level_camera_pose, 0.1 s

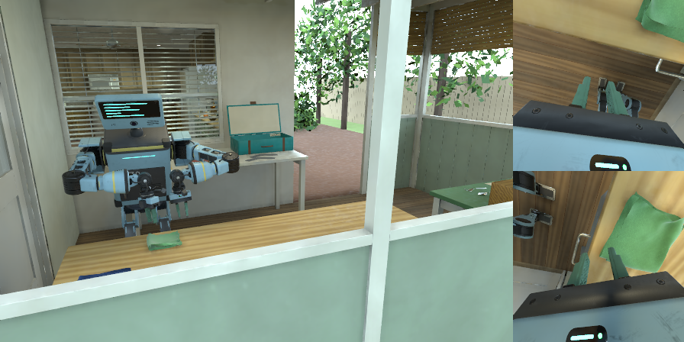R -535 673 1567, 10 99 -8, 78 -13 -61, 36. L -407 693 1687, 9 99 -7, -95 7 -32, 30. Base. Camera 1547, 0 26 96, 100 2 0
R366668642510599492578487439036 L398673672509599493405507468030 B500500500

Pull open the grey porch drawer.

R361669643511599488567484428036
